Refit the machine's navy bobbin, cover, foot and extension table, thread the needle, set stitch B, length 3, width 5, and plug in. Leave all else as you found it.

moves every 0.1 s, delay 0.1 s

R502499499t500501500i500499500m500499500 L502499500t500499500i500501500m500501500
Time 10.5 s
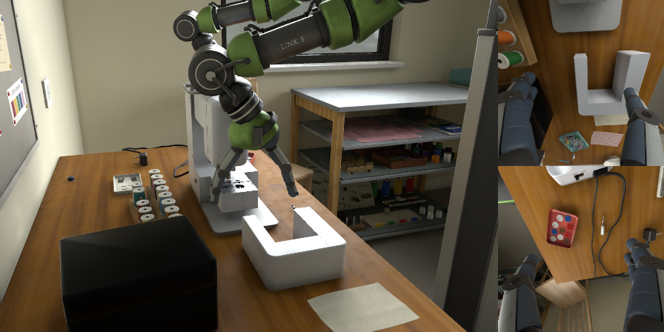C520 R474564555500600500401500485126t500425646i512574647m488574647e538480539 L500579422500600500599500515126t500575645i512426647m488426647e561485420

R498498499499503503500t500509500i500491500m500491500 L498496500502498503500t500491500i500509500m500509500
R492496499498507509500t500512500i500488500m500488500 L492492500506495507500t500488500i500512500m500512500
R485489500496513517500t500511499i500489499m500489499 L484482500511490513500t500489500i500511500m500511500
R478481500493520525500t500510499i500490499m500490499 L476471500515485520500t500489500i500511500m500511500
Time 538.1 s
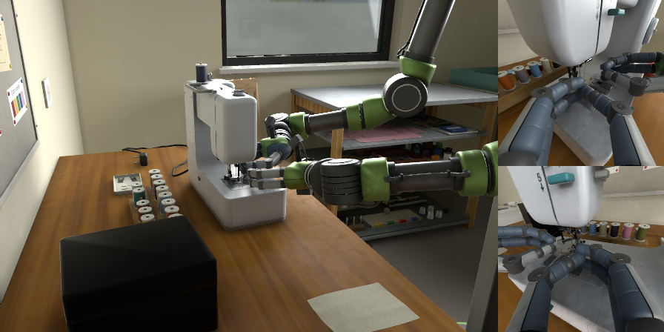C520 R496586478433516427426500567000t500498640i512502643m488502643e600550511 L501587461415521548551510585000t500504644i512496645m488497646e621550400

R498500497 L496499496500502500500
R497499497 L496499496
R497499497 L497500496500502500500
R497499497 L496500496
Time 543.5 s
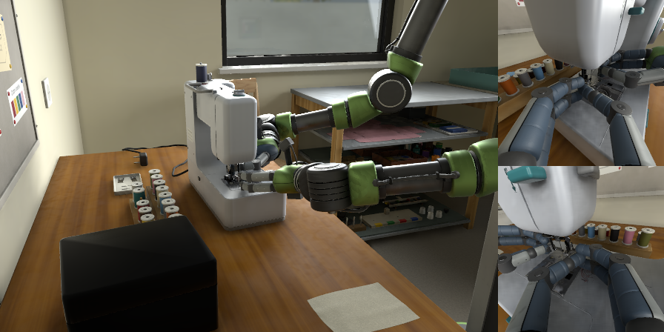C520 R489587476436516425424500565000t500498640i512501643m488501643e590547512 L497587457417521552555510583000t500505645i512496646m488497646e615549400

R502499494
R502500494
R502500495
hold
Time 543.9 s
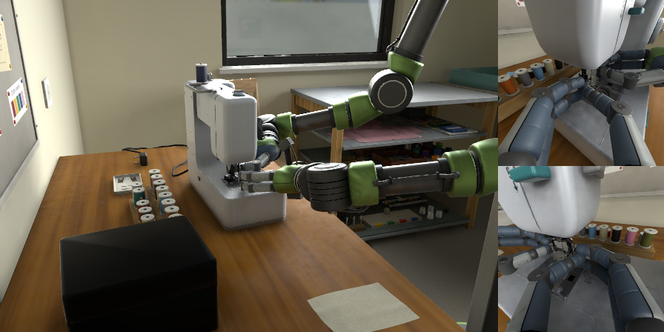C520 R489587475436516425424500565000t500498640i512501643m488501643e590547512 L497587457417521552555510583000t500505644i512496646m488497646e615549400

hold
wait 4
R500499501
R500499503
R500499505
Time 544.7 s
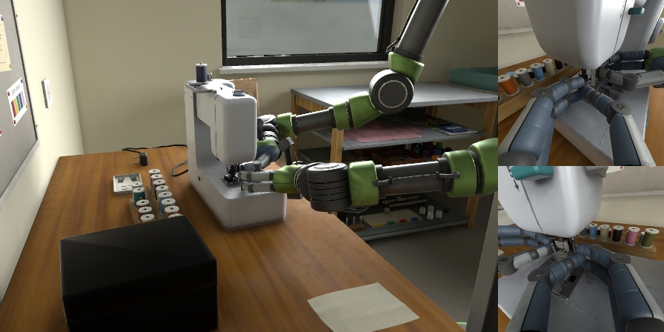C520 R489587474436516425424500565000t500498640i512501643m488501643e591547511 L497587457417521552555510583000t500505644i512496646m488497646e615549400

R500499506
R500499506
R500499505
hold
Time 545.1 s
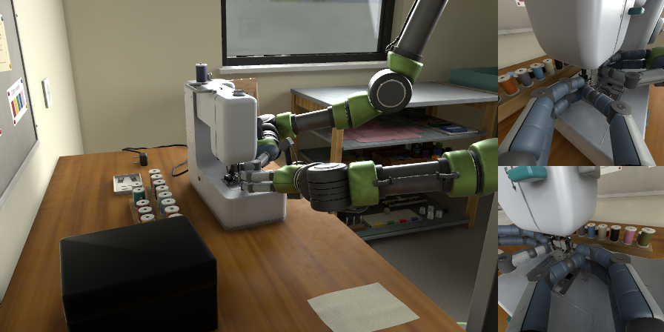C520 R489587476436516425424500565000t500498640i512501643m488501643e590547512 L497587457417521552555510583000t500505645i512496646m488497646e615549400

hold
R501499498
R501499495
R501499493
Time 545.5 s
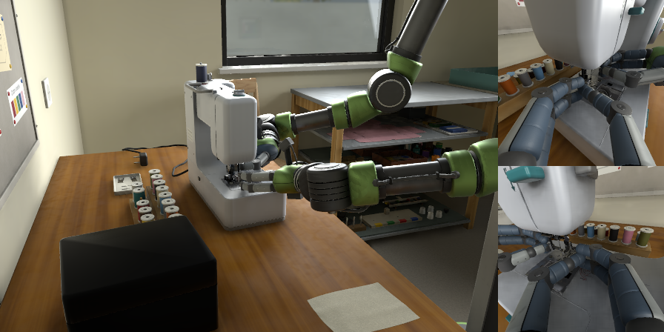C520 R489587477436516425424500565000t500498640i512501643m488501643e590547512 L497587457417521552555510583000t500505645i512496646m488497646e615549400

R501499492
R499499492
R498499493
R497499496
